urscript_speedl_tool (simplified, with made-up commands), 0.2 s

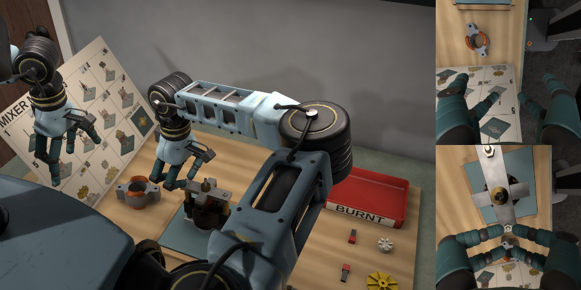R -90 636 648, 0 100 0, -58 0 -82, 10, tips 19 -13 109, 19 13 109, -19 11 108, -19 -11 108. L -314 569 655, 1 100 -1, -39 0 -92, 112, tips 19 64 132, 19 -71 129, -19 -24 131, -19 24 131. Base. Camera 780, -1 64 77, 100 1 0

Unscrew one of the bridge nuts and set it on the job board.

right: speedl(in_tool([0.008, -0.038, 0.000, 0.03, -0.02, 2.26]), a=5)
right: rq_move(233)
right: set_thumb([0.000, 0.000, 0.000])
right: set_index([0.000, 0.000, 0.000])
right: set_middle([0.000, 0.000, 0.000])
right: set_ring([0.000, 0.000, 0.000])
left: speedl(in_tool([0.000, 0.000, 0.000, 0.00, 0.00, 0.00]), a=5)
left: rq_move(0)
left: set_thumb([0.000, 0.000, 0.000])
left: set_index([0.000, 0.000, 0.000])
left: set_middle([0.000, 0.000, 0.000])
left: set_ring([0.000, 0.000, 0.000])
set_base([0.000, 0.000, 0.00])
